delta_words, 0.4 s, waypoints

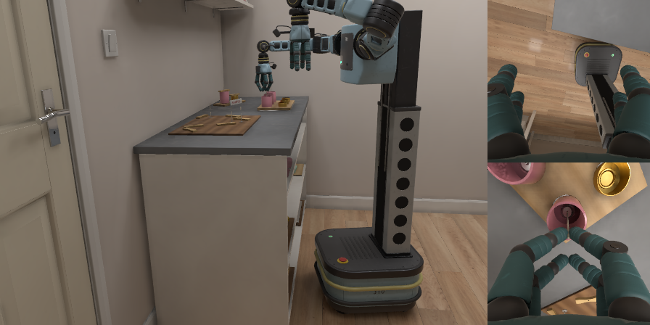R 103 231 2282, 0 100 0, 65 0 -76, 0, tips 18 -8 132, 19 8 132, -19 7 131, -19 -8 131. L 190 76 1465, 0 100 0, -2 0 100, 112, tips 19 66 131, 19 -66 131, -19 -66 131, -19 66 131. Base. Camera 1171, -1 27 96, 100 4 0

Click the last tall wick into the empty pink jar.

R right 0 open 18t500491499i500510499m500509500r500492500 B500500500
